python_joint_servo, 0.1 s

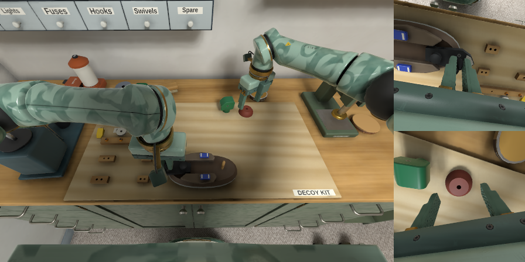R joints 87 25 -91 63 -125 98 -22, 590 -198 66, 1 -1 -100, 51 -86 1, 71. L joints 82 29 -87 130 118 -118 -43, 316 80 107, 1 1 -100, 5 100 1, 11. Torso joints 363. Base. Head 0 54. Camera 130 0 510, 59 0 -81, 0 -100 0
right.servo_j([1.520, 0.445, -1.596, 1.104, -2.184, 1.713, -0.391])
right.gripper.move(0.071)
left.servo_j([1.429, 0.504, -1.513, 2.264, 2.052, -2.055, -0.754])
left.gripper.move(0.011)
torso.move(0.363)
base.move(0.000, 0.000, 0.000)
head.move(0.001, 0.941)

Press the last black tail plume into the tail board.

left.servo_j([1.424, 0.503, -1.513, 2.260, 2.050, -2.053, -0.758])
left.gripper.move(0.000)
head.move(0.003, 0.942)
